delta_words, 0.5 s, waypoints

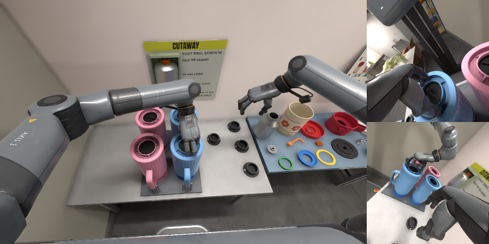R 286 490 435, 0 100 0, -99 0 15, 60, tips 17 8 124, 27 85 125, 6 85 125, -13 40 67. L 14 560 320, 2 100 -1, -28 2 96, 70, tips 20 -4 124, 28 -91 125, 6 -90 125, -13 -40 67. Base. Camera 869, 0 79 61, 100 0 0

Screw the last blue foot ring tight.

R left 1 down 1 away 2 tipaway 0 open 1t500500500i500500500m500500500r500500500 L left 1 down 10 away 1 tipaway 1 cw 9 tipleft 1 open 11t494508498i500497499m500496502r500500500 B500500500
